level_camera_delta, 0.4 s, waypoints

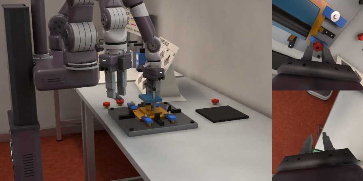R -65 341 1270, 0 100 0, 67 0 75, 34. L 70 505 1843, 0 100 0, -61 0 79, 31. Base. Camera 592, 0 26 97, 100 1 0

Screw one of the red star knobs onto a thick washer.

R500500500500500500500 L502500500500611499469 B500500500
